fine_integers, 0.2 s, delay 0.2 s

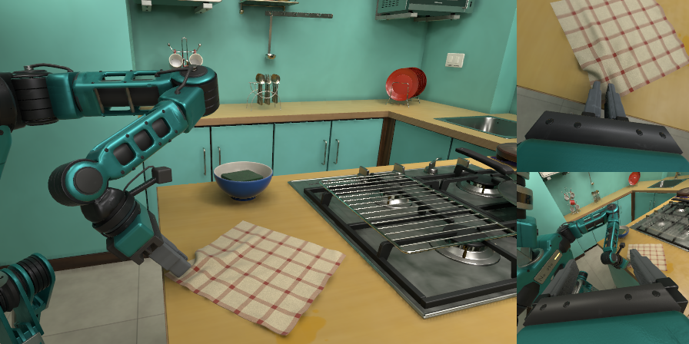R 380 -76 1279, -29 90 -32, 96 28 -8, 94. L 395 208 921, 38 48 -79, 79 -62 1, 13. Camera 742 -168 1272, -44 83 -35, 88 47 2
37986,-7550,127944,-12264,-15456,-7924,9400,39483,20783,92071,-24615,-11968,-8438,1268

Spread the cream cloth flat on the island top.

37972,-7528,127973,-12261,-15457,-7922,9400,39942,24343,95328,-23926,-12027,-9140,1268
